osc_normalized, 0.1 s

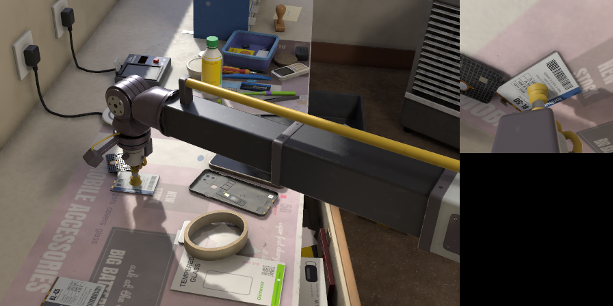R 892 284 4, 0 0 -100, -92 -39 0, 0. Camera 70 709 733, 63 -51 -58, -61 -79 3

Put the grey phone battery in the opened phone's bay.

[-0.021, 0.002, 0.004, 0.000, 0.000, 0.000, 1.00]
